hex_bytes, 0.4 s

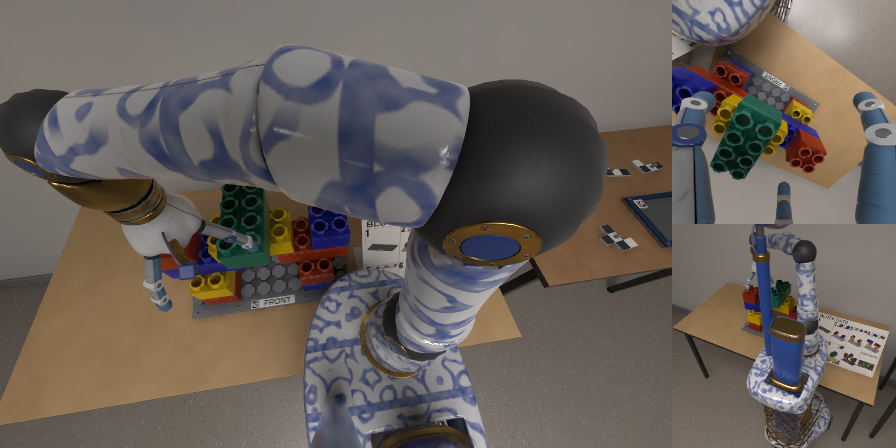R -230 405 175, 0 100 1, -99 0 -17, 142, tips 0 -88 143, 76 45 144, -76 44 143. Base. Head -8 60. Camera 859, 0 87 50, 100 0 0

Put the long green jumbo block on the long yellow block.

done
